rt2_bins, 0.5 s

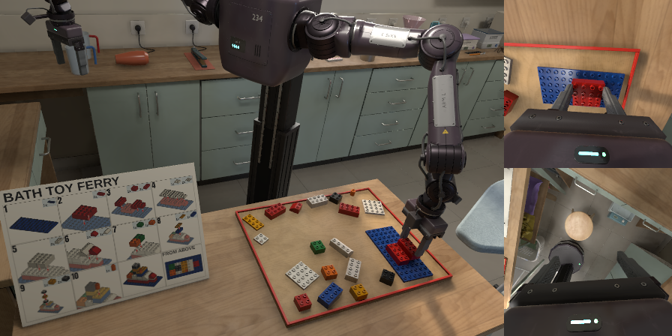R 512 -369 362, 0 0 -100, 0 -100 0, 110. L 182 660 61, 0 0 -100, 58 81 0, 57. Base. Camera 1053 685 779, -68 -46 -57, -60 79 8

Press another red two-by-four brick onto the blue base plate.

0 128 128 128 128 128 128 0 130 127 119 128 128 128 137 128 128 128
